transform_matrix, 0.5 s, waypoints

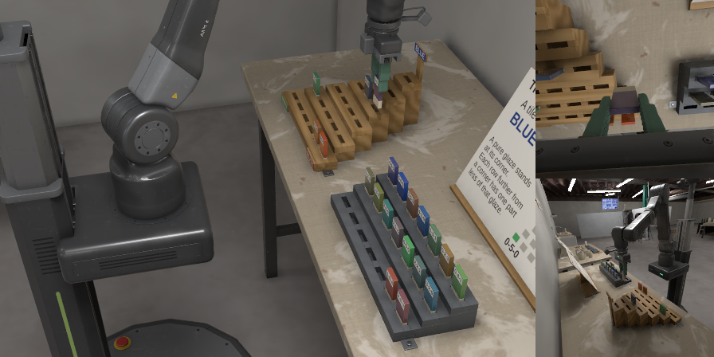R 588 130 1020, 0 -1 -100, 0 -100 1, 35. Base. Camera 89 -1206 1802, 14 79 -59, 98 -20 -3
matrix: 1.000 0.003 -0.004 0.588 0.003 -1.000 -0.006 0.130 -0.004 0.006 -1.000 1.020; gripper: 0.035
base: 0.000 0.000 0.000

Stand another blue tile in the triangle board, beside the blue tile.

matrix: 1.000 0.004 -0.003 0.614 0.004 -1.000 -0.002 0.216 -0.003 0.002 -1.000 0.986; gripper: 0.025
